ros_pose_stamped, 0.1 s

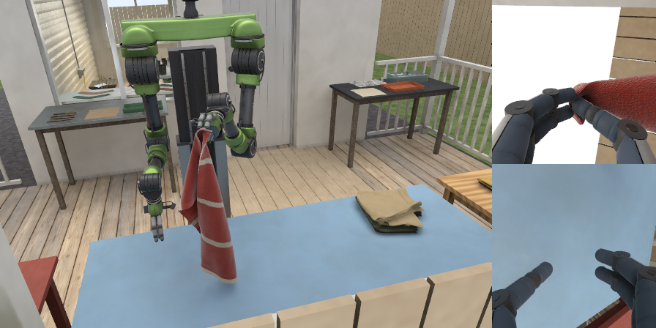R 376 -250 946, 50 0 -87, 87 0 50, 50, tips 0 -34 146, 12 33 147, -12 32 147. L 548 -42 1453, 90 -36 25, 23 -9 -97, 0, tips 0 6 142, 12 -6 144, -12 -6 145. Base. Camera 1597 -141 1857, -87 19 -45, 23 97 -4
right_pose: {position: {x: 0.3759, y: -0.2502, z: 0.9458}, orientation: {x: 0.682, y: 0.685, z: 0.182, w: 0.181}}
right_gripper: {position: 0.0498}
right_thumb: {thumb_x: 0.0000, thumb_y: -0.0342, thumb_z: 0.1458}
right_index: {index_x: 0.0115, index_y: 0.0331, index_z: 0.1470}
right_middle: {middle_x: -0.0115, middle_y: 0.0323, middle_z: 0.1470}
left_pose: {position: {x: 0.5478, y: -0.0422, z: 1.4531}, orientation: {x: -0.344, y: 0.507, z: -0.653, w: 0.445}}
left_gripper: {position: 0.0000}
left_thumb: {thumb_x: 0.0000, thumb_y: 0.0063, thumb_z: 0.1421}
left_index: {index_x: 0.0115, index_y: -0.0065, index_z: 0.1443}
left_middle: {middle_x: -0.0115, middle_y: -0.0062, middle_z: 0.1445}
base: {forward: 0.0000, left: 0.0000, turn_left: 0.000}

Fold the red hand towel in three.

right_pose: {position: {x: 0.3758, y: -0.2503, z: 0.9458}, orientation: {x: 0.682, y: 0.685, z: 0.182, w: 0.181}}
right_gripper: {position: 0.0501}
right_thumb: {thumb_x: 0.0000, thumb_y: -0.0345, thumb_z: 0.1458}
right_index: {index_x: 0.0115, index_y: 0.0335, index_z: 0.1470}
right_middle: {middle_x: -0.0115, middle_y: 0.0321, middle_z: 0.1470}
left_pose: {position: {x: 0.5438, y: -0.0539, z: 1.4519}, orientation: {x: -0.381, y: 0.475, z: -0.616, w: 0.500}}
left_gripper: {position: 0.0004}
left_thumb: {thumb_x: 0.0000, thumb_y: -0.0108, thumb_z: 0.1323}
left_index: {index_x: 0.0115, index_y: 0.0073, index_z: 0.1373}
left_middle: {middle_x: -0.0115, middle_y: 0.0078, middle_z: 0.1376}
base: {forward: 0.0000, left: -0.0001, turn_left: 0.000}
